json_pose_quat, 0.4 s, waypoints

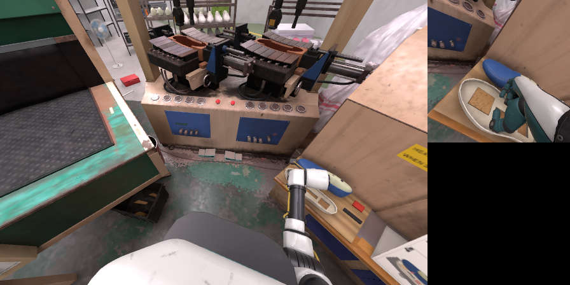R 514 -310 775, 0 0 -100, 83 -56 0, 17, tips 17 25 106, 17 69 107, 6 43 74, -10 40 66, -21 39 59. Base. Head 19 50. Camera 73 23 1478, 59 21 -78, 33 -94 -1
{"arm": {"position": [0.514, -0.310, 0.775], "rotation": [0.001, -0.883, -0.469, 0.001], "gripper": 0.017, "thumb": [0.017, 0.025, 0.106], "index": [0.017, 0.069, 0.107], "middle": [0.006, 0.043, 0.074], "ring": [-0.010, 0.040, 0.066], "little": [-0.021, 0.039, 0.059]}, "base": [0.000, 0.000, 0.000], "head": [0.336, 0.871]}

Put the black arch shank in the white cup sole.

{"arm": {"position": [0.430, -0.451, 0.779], "rotation": [0.001, -0.881, -0.473, 0.000], "gripper": 0.015, "thumb": [0.017, 0.026, 0.106], "index": [0.017, 0.067, 0.108], "ring": [-0.010, 0.041, 0.065], "little": [-0.022, 0.040, 0.059]}}
